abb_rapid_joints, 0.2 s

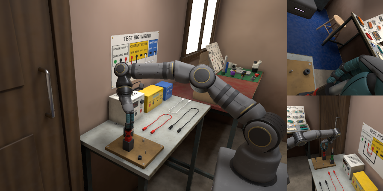R joints 21 58 40 49 -1 99 -116, 531 36 135, 0 0 -100, -56 83 0, 22, tips 12 21 105, 21 56 105, 5 57 105. Torso joints 461. Base. Camera 206 676 559, 36 -85 -38, -91 -40 5
MoveAbsJ [21.3,57.7,40.0,48.9,-0.6,98.8,-116.1], vmax, fine, tool0;
g_MoveTo 22.5;
Set_thumb [11.8,21.3,104.6];
Set_index [20.6,56.0,105.3];
Set_middle [5.4,56.8,105.4];
Set_torso [460.7];
Set_base [0.0,0.0,0.0];

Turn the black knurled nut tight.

MoveAbsJ [32.0,45.3,40.2,71.4,9.6,75.3,-99.4], vmax, fine, tool0;
g_MoveTo 7.5;
Set_thumb [13.4,27.7,103.1];
Set_index [19.5,54.1,104.8];
Set_middle [5.4,53.2,103.8];
Set_base [0.1,0.1,0.0];
